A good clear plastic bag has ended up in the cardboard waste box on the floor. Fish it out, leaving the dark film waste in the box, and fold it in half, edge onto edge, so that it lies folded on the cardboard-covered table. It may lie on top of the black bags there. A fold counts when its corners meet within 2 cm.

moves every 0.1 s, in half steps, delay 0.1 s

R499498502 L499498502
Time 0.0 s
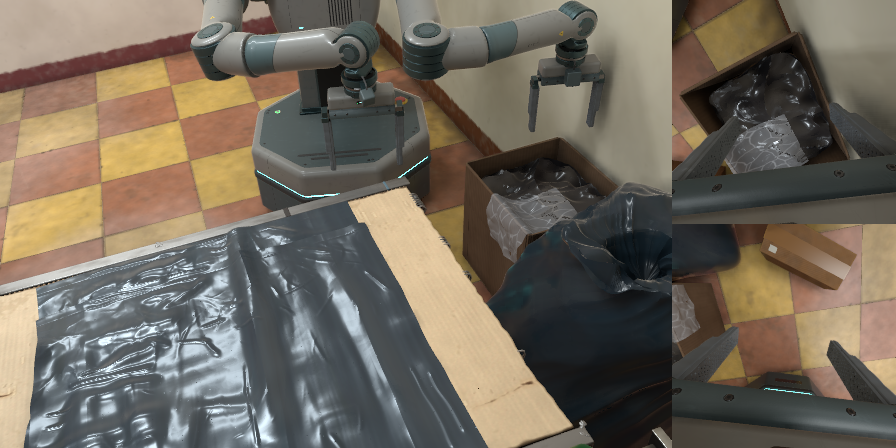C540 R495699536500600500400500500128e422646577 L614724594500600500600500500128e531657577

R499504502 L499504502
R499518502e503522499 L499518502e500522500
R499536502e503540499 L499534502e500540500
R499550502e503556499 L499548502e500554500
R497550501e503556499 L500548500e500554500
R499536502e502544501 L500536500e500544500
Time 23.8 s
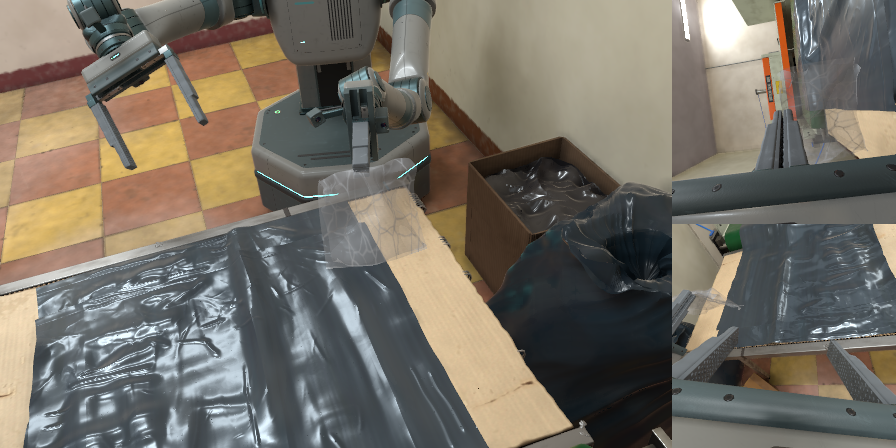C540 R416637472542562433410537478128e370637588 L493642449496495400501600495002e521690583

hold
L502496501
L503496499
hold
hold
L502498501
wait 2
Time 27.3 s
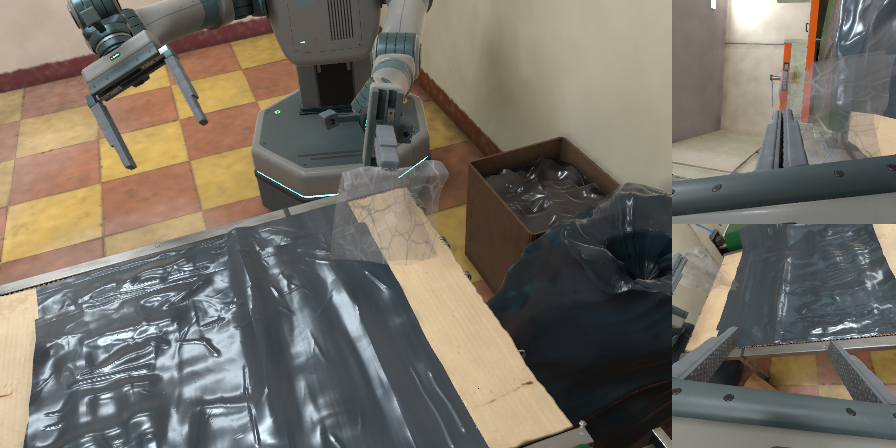C540 R416637472542562433410537478128e370637588 L503629429502482402482597482002e516659578

hold
hold
hold
hold
hold
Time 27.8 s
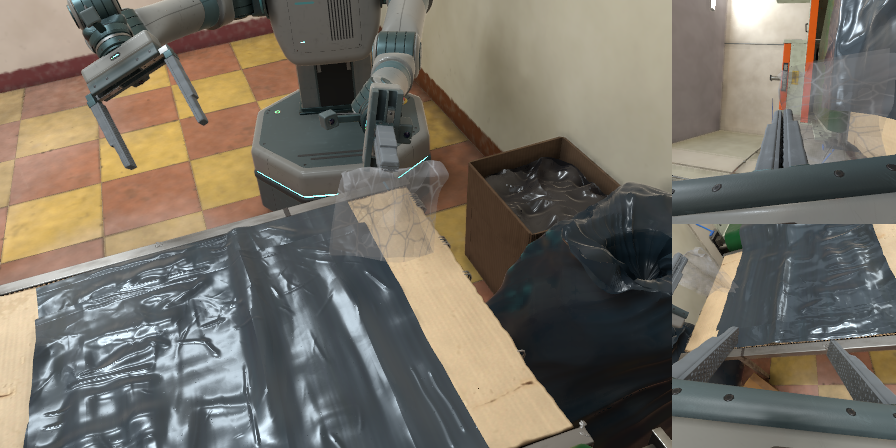C540 R416637472542562433410537478128e370637588 L503629429502482402482597482002e516658578

hold
hold
hold
L504508509499498502500
L502520511
L501532513
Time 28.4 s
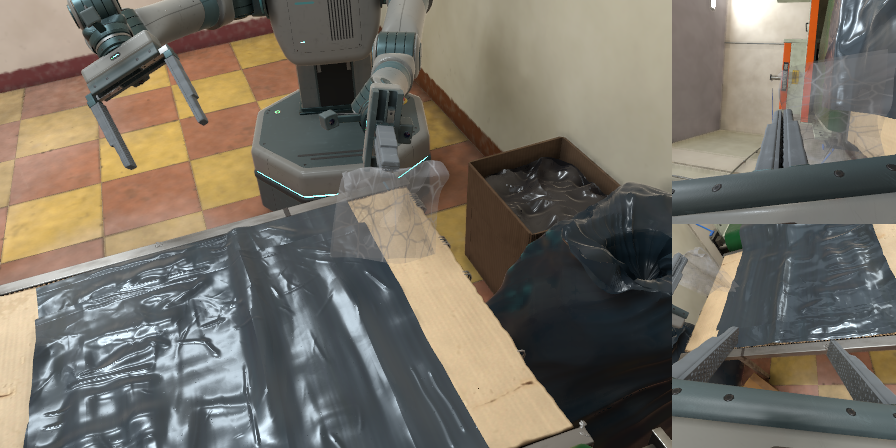C540 R416637472542562433410537478128e370637588 L503630430502482402482597482002e516660578

L501534513498500503500
L500526519
L496518526498500506500
L492512535496500510500
L491510541497500512500
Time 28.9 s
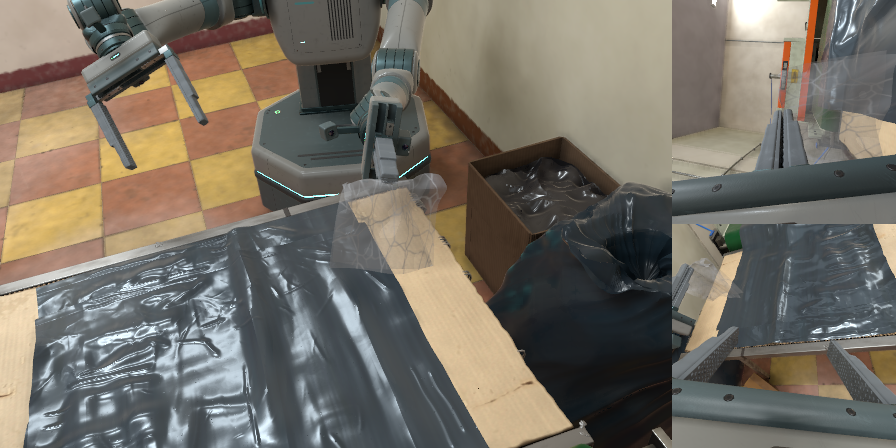C540 R416637472542562433410537478128e370637588 L502636433503481402479596481002e515671580

L489514547498500515500
L489518552503500518500
L486526553509502520500
L484532551516502520500
L483538549523502517500
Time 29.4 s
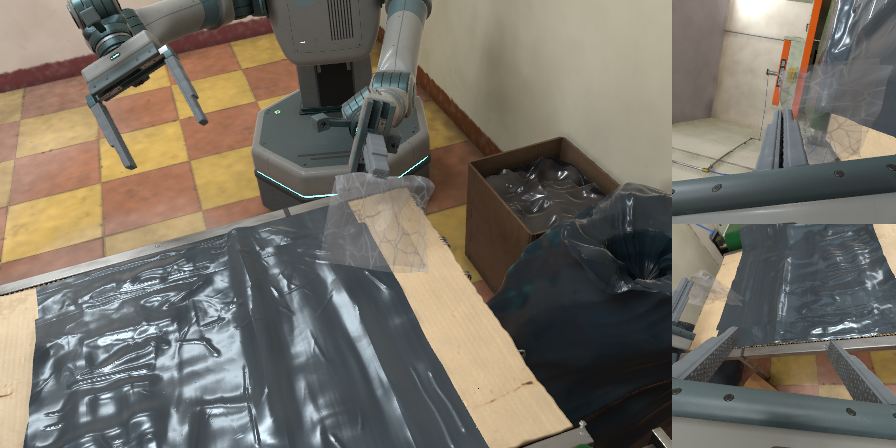C540 R416637472542562433410537478128e370637588 L499640442504485401467593485002e512687584

L483542546529504514500
L483542541533504511500
L485540535535506508500
L486534526533506504500
L490526520527504503500
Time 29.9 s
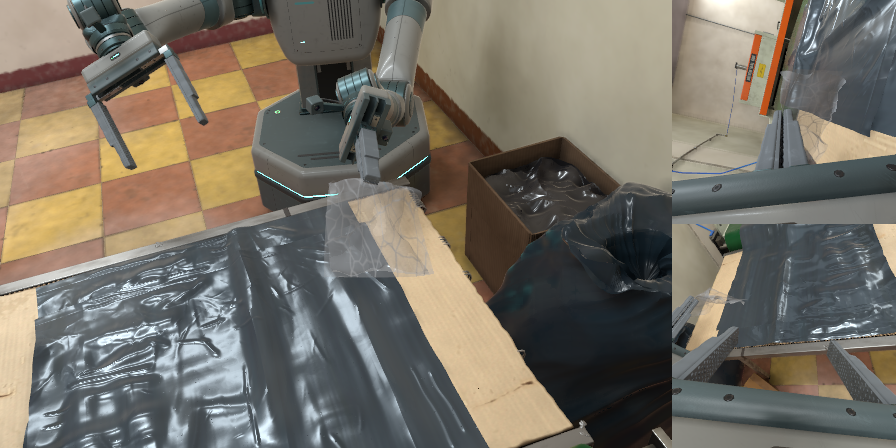C540 R416637472542562433410537478128e370637588 L496649450502507400460592506002e511691585

hold
L498504506509502501500
L501500503
hold
L501498503500500500500
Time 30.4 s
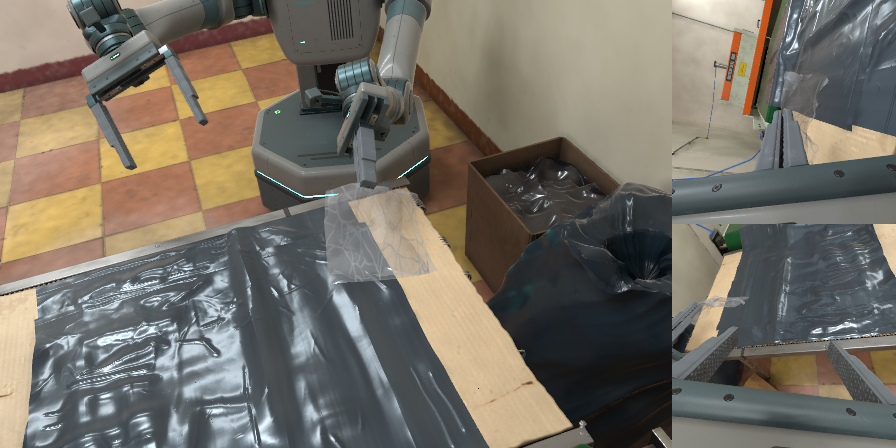C540 R416637472542562433410537478128e370637588 L495651451500515401460591514002e511690585

hold
hold
hold
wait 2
L503492502495496511500
L507486504492494521500
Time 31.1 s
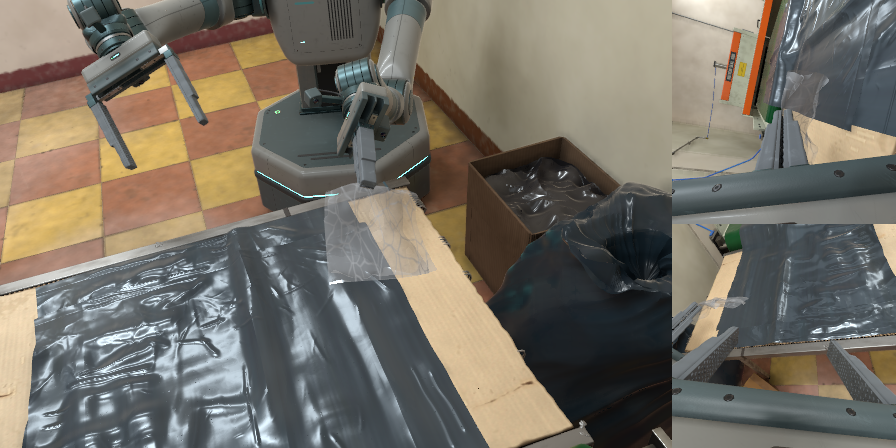C540 R416637472542562433410537478128e370637588 L495651451501515401460591513002e511690585

L507482507487490532500
L507480511485486535500
L507484516486486534500
L503486521490486531500e475514513
L506490525492490524500e495518508
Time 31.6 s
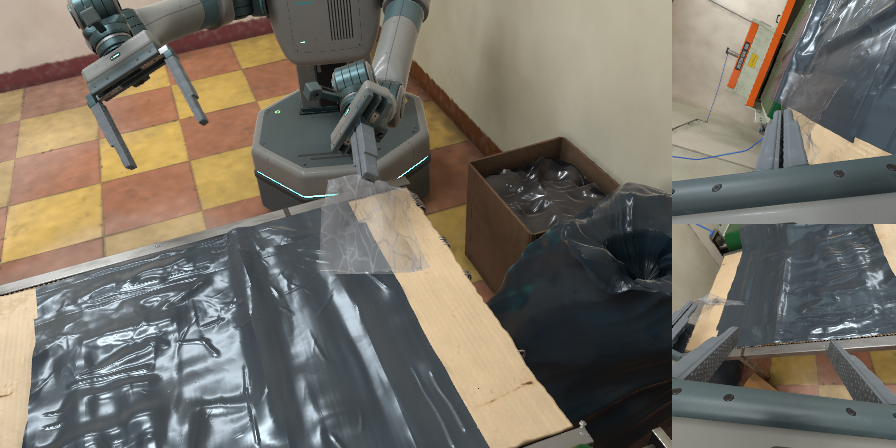C540 R416637472542562433410537478128e370637588 L496648453506507400441581502002e504693588

L506492525495494516500e506520506
L504496519
L502498511
hold
hold
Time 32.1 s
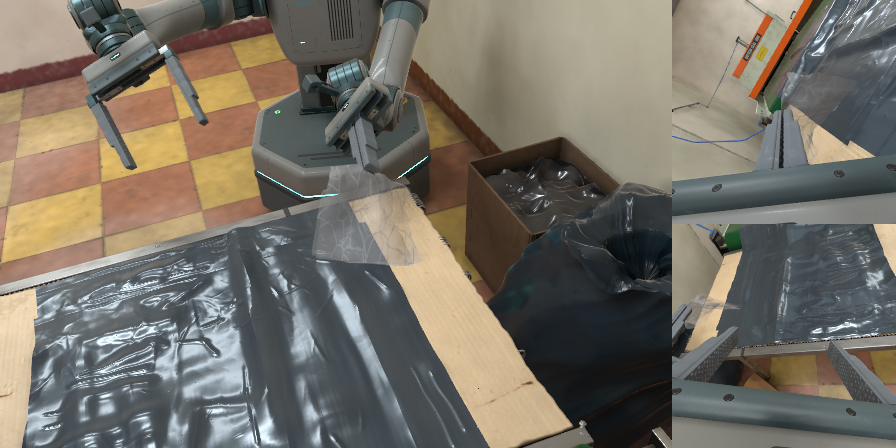C540 R416637472542562433410537478128e370637588 L496647456509505401434575498002e505696589

hold
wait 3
L501508517503506499500
L500518531508512495500
L500526545512516489500
L498528548513518482500e523538512
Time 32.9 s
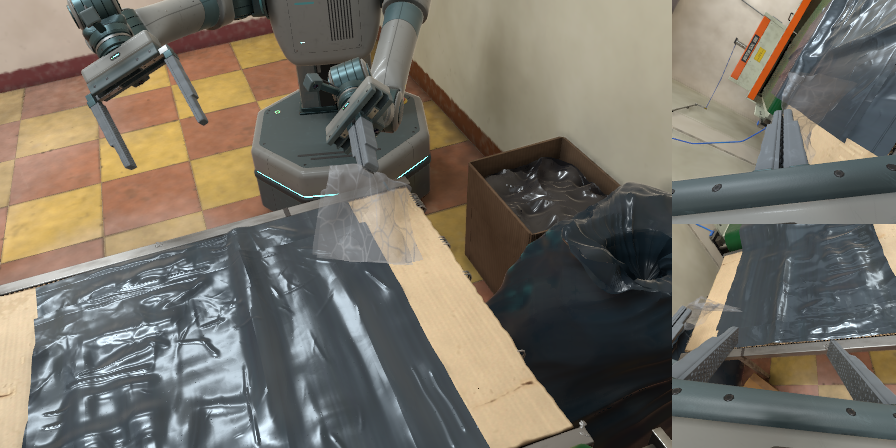C540 R416637472542562433410537478128e370637588 L496649459505507400435576502002e507699590

L497528550516518475500e480526520
L493532548521518471500e447510524
L489534543526516467500e442494518
L491536537529514466500e464486505
L489538529530512464500e486482496
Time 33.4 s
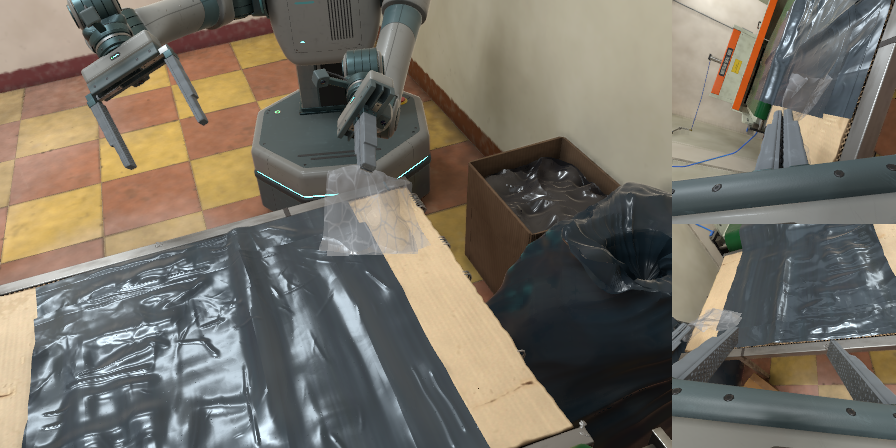C540 R416637472542562433410537478128e370637588 L494656468496521402452585520002e501702593

L487538520530512464500e500476488
L484540514530512464500e503470483
L483540508530512467500
L481540504530512472500
L481536500528512475500
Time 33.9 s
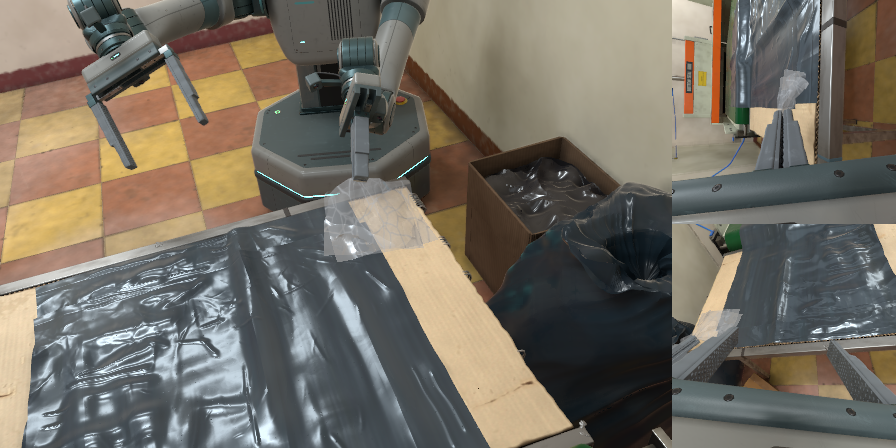C540 R416637472542562433410537478128e370637588 L491664471495542409476588541002e501696591

L487524499
hold
L499502502504502498500
hold
hold
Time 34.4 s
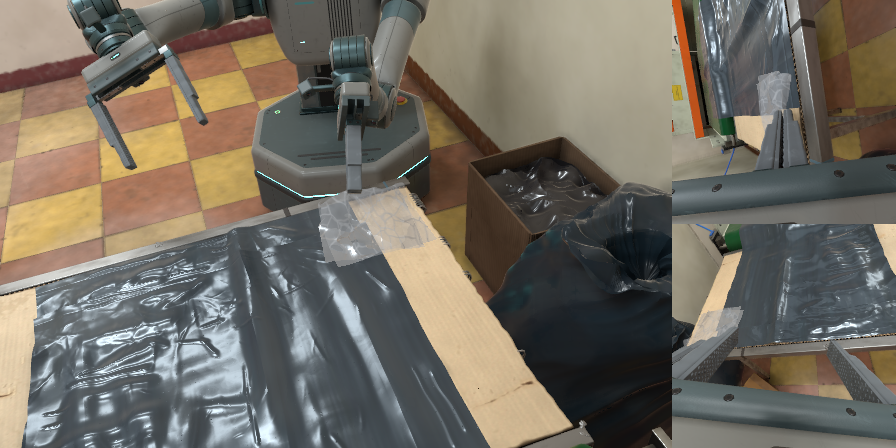C540 R416637472542562433410537478128e370637588 L489668471496551414486585551002e501693589

hold
L494492498
L486490496
L478490493498500499500
L475494494
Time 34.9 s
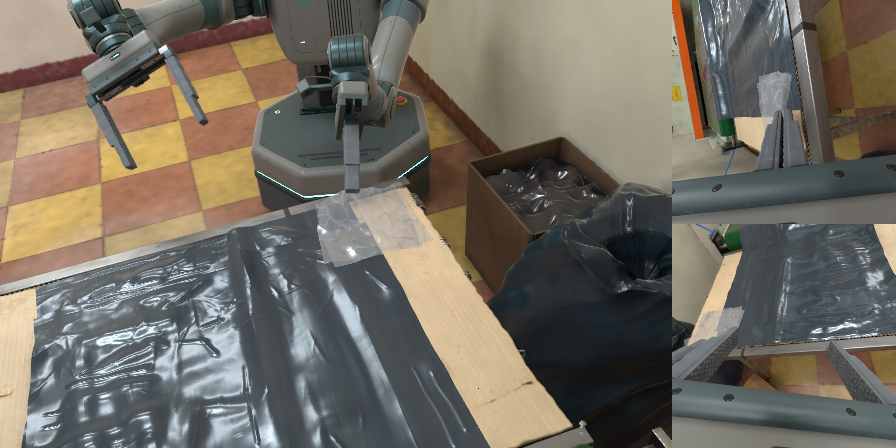C540 R416637472542562433410537478128e370637588 L487667470496551414486585551002e501691589

L477500495
L481504497
L487506499
hold
hold
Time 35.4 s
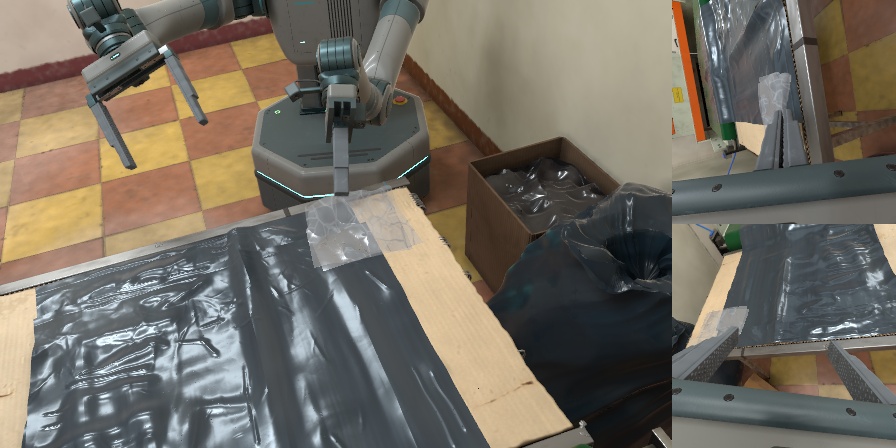C540 R416637472542562433410537478128e370637588 L483668469496551414486585551002e499691589

hold
hold
L498486503497496505500
L496476507493494512500
L493468507489492517500
L493468507488492519500
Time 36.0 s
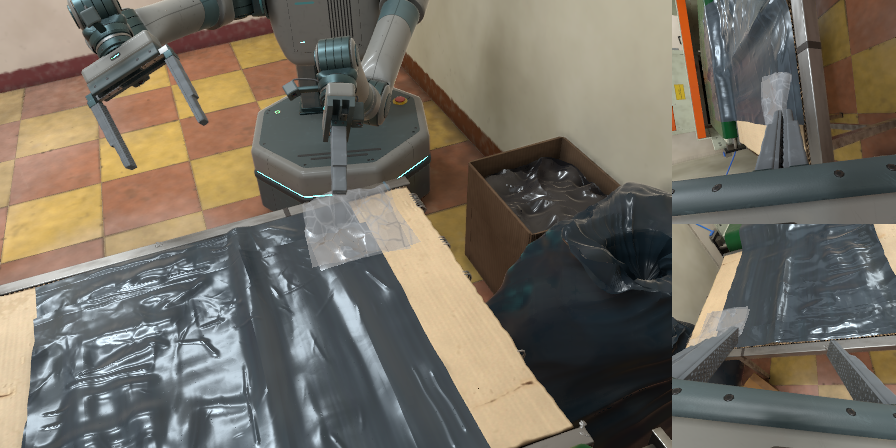C540 R416637472542562433410537478128e370637588 L482666470496548412481586548002e497691590

L494468506487490518500
L496470507488492516500e494508506
L497478505491494511500e502506501
hold
hold
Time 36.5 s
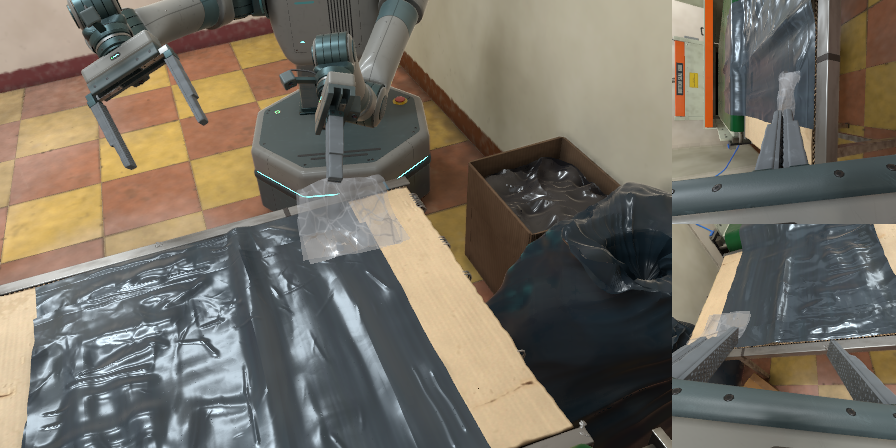C540 R416637472542562433410537478128e370637588 L481661471496541409471587541002e496693591

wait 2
L502506497499502494500
L503514492498504492500
L503522488499506487500
L505522484497506486500
L505518482496506488500
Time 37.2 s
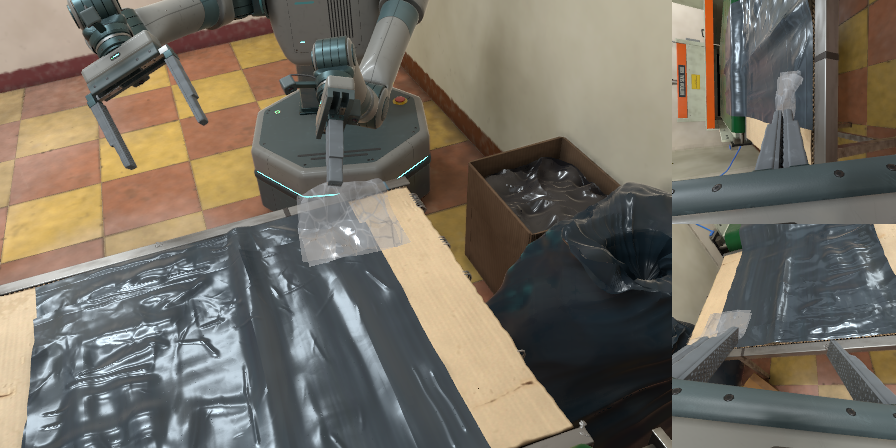C540 R416637472542562433410537478128e370637588 L481664469496541409475588541002e498694591

L507514478495506490500
L506510475495504492500
L507508474497504493500
L507504474497502493500
L509504475
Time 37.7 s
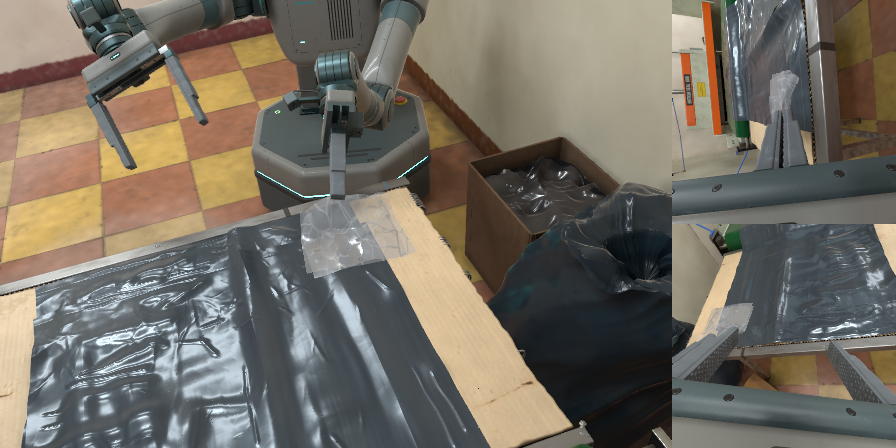C540 R416637472542562433410537478128e370637588 L482667464496539408483590539002e501694590

L506502483498502496500
hold
hold
hold
hold
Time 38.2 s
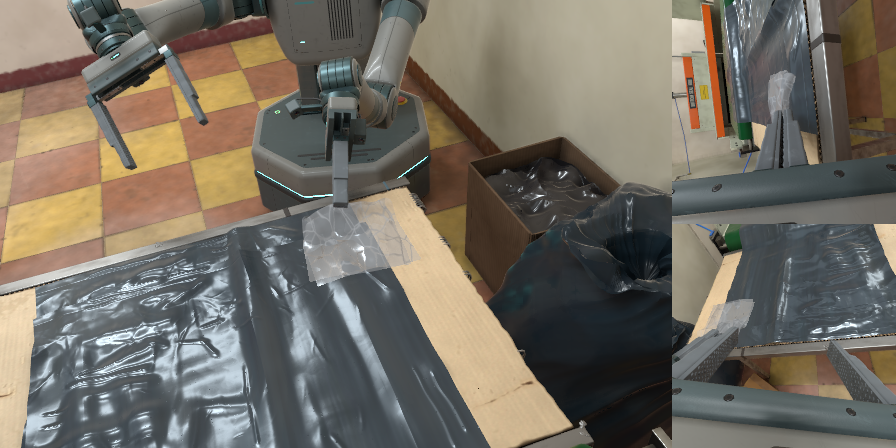C540 R416637472542562433410537478128e370637588 L483667461496538408485591538002e502693589

L486496500497502501500
L468496501496502500500
L456498503492504497500
L451500502494506494500
L453502503495506492500
L458504502498506492500
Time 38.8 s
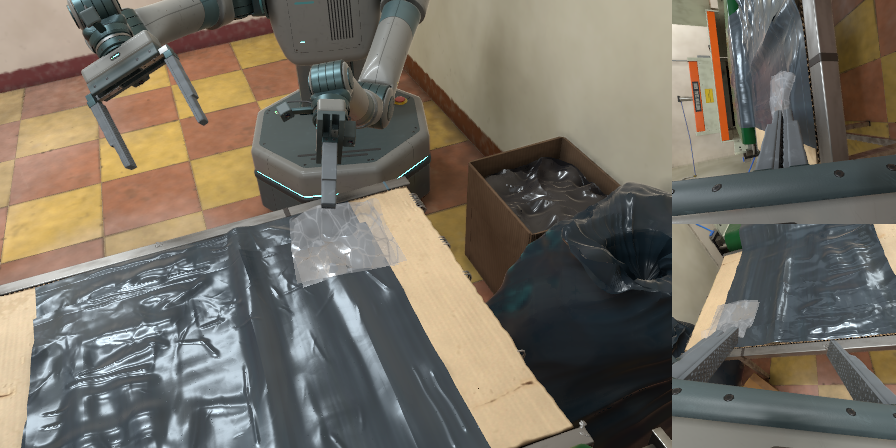C540 R416637472542562433410537478128e370637588 L476668461494535407488593536002e499694590

L472502503
hold
L496498502499502497500
hold
hold
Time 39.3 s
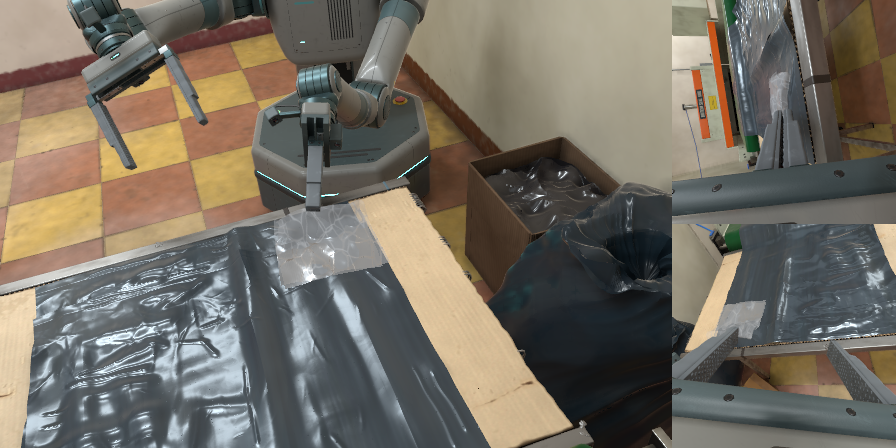C540 R416637472542562433410537478128e370637588 L471668461493535406492593535002e498693591

hold
L502494504500500500509
L501488506500500500519
L501484506
L501484510499500502505
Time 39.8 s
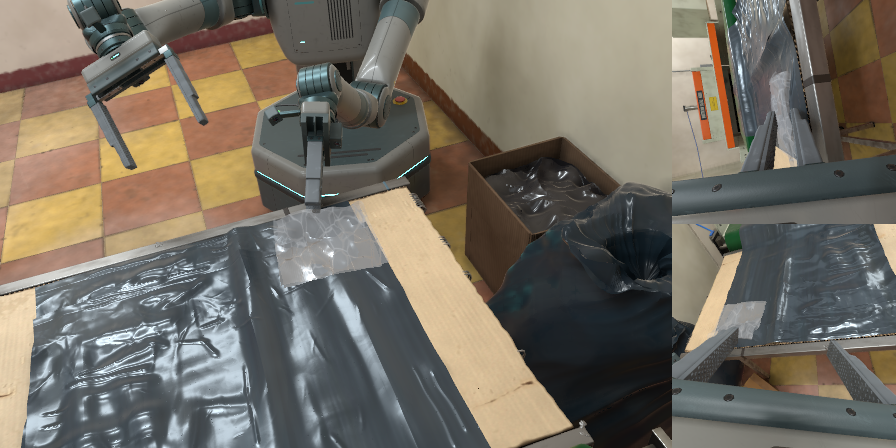C540 R416637472542562433410537478128e370637588 L471667462493535407493593535021e498693590

L501482517
L499480528
L499476539
L497474550
L498474556
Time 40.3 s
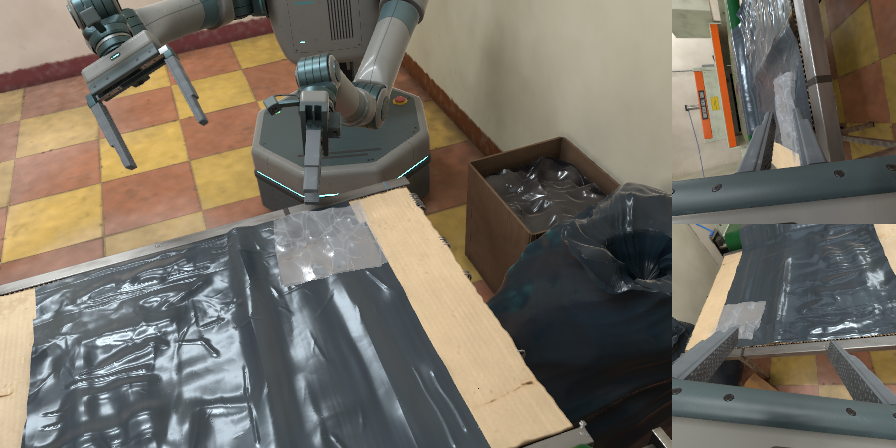C540 R416637472542562433410537478128e370637588 L471664467493534406492593535026e496695592

L499472558500500500510e500518507
L500466564e503516507
L500456571500500500513e513510499
L501448581e504506500
L502442587500498500514
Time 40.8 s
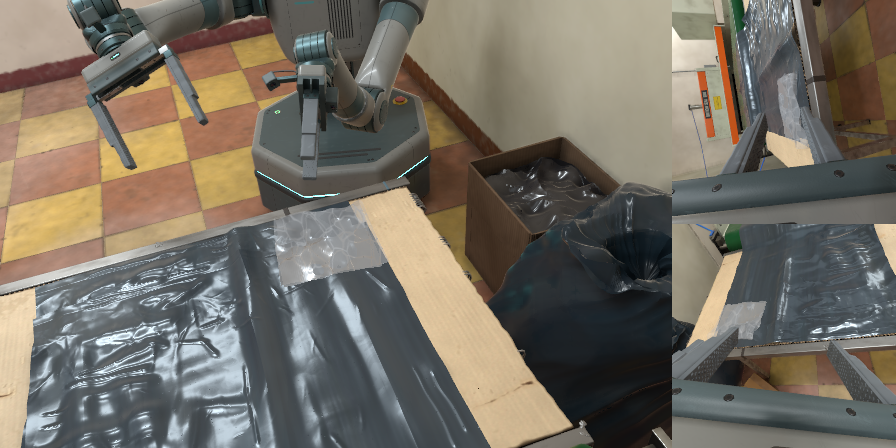C540 R416637472542562433410537478128e370637588 L471657481493534406492593535049e496699593

L500438590e509494494
L500436590500500500507e512488489
L502442579e513484487
L502454565
L502470542
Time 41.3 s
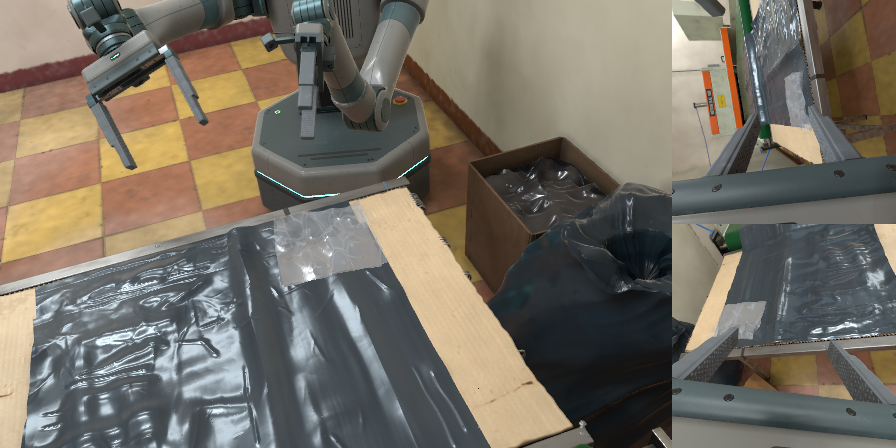C540 R416637472542562433410537478128e370637588 L471645497493534406492594534070e497697592

hold
hold
L501496503
L501496503
hold
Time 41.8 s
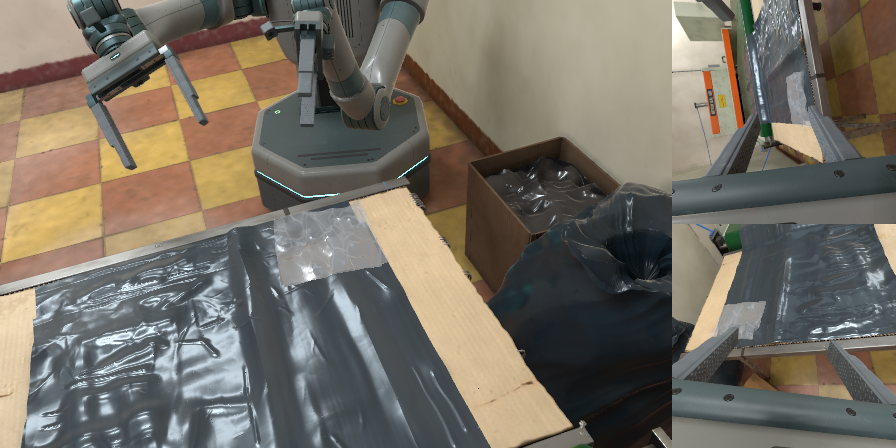C540 R416637472542562433410537478128e370637588 L471643500493534406492593535070e497696592

hold
hold
hold
hold
hold
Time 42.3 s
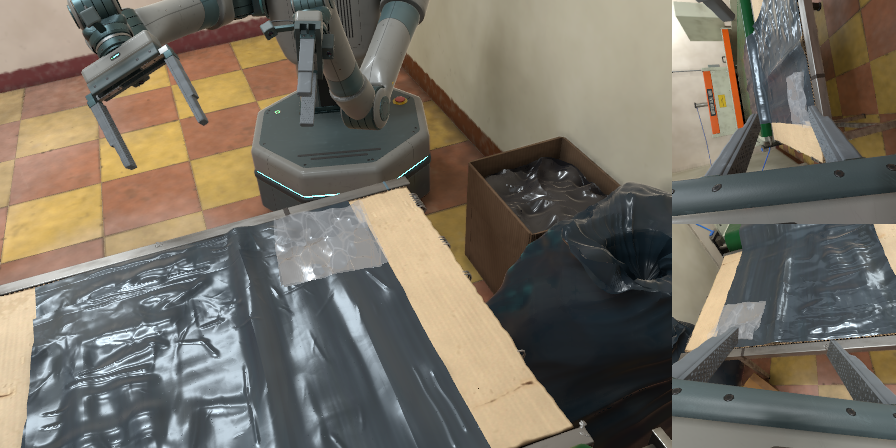C540 R416637472542562433410537478128e370637588 L471643500493534406492593535070e497696592

hold
hold
hold
hold
hold
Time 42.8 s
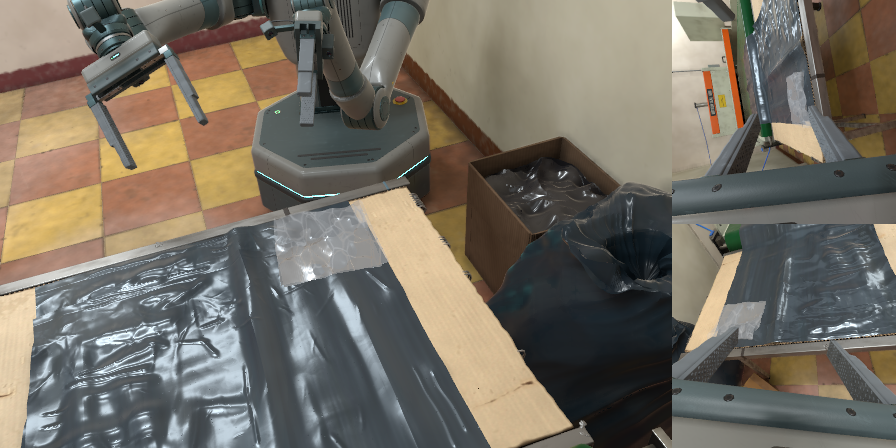C540 R416637472542562433410537478128e370637588 L471643500493534406492593535070e497696592

done
